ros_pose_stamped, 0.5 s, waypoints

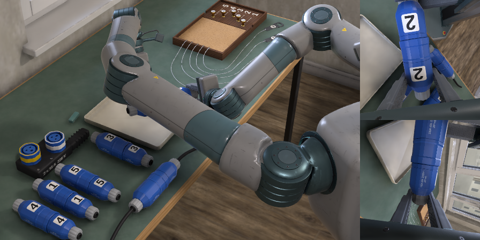R 657 180 165, 89 -1 -46, 46 1 89, 34. L 647 338 160, -47 1 -88, -88 1 47, 57. Camera -668 791 1229, 72 -31 -63, -39 -92 0
right_pose: {position: {x: 0.6566, y: 0.1805, z: 0.1651}, orientation: {x: 0.606, y: 0.605, z: 0.361, w: 0.371}}
right_gripper: {position: 0.0338}
left_pose: {position: {x: 0.6469, y: 0.3384, z: 0.1604}, orientation: {x: 0.682, y: -0.690, z: -0.174, w: 0.170}}
left_gripper: {position: 0.0574}

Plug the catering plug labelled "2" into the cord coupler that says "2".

right_pose: {position: {x: 0.6571, y: 0.1787, z: 0.1645}, orientation: {x: 0.607, y: 0.605, z: 0.362, w: 0.367}}
right_gripper: {position: 0.0658}
left_pose: {position: {x: 0.6470, y: 0.3398, z: 0.1613}, orientation: {x: 0.683, y: -0.689, z: -0.173, w: 0.170}}
left_gripper: {position: 0.0477}
